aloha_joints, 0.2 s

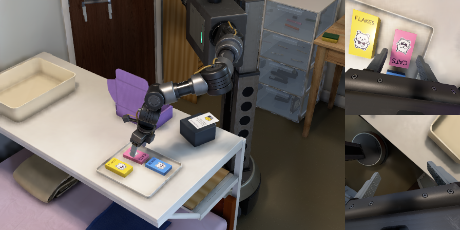R joints 134 29 -126 86 -65 48 -120, 568 -236 1139, 0 27 -96, 100 -1 0, 110. L joints 107 65 -124 88 -55 15 -111, 538 497 875, 21 -23 -95, -74 -68 0, 67. Torso joints 691. Base. Camera 820 2009 2124, -22 -79 -58, -96 27 0
[1.867, 1.131, -2.157, 1.543, -0.966, 0.256, -1.944, 0.61, 2.337, 0.499, -2.195, 1.493, -1.133, 0.833, -2.096, 1.00, 0.691, 0.000, 0.000, 0.000]

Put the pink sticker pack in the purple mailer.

[1.817, 1.115, -2.157, 1.520, -0.921, 0.251, -1.954, 0.61, 2.338, 0.500, -2.195, 1.494, -1.133, 0.833, -2.094, 1.00, 0.691, 0.000, 0.000, 0.000]
